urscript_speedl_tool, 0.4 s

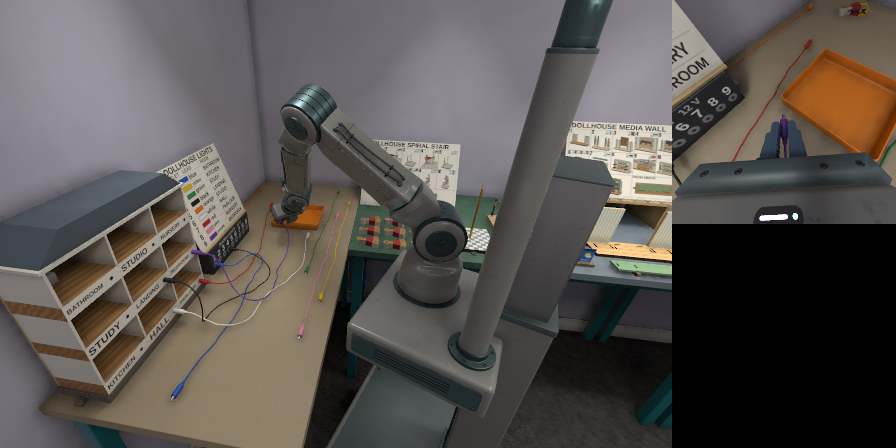R -198 556 1024, -41 72 56, 81 0 59, 11. Base. Camera 1426, 1 49 87, 100 -2 0

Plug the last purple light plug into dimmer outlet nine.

speedl(in_tool([0.015, -0.076, 0.065, 0.68, -0.02, -0.69]), a=5)
rq_move(255)
set_base([0.000, 0.000, 0.000])
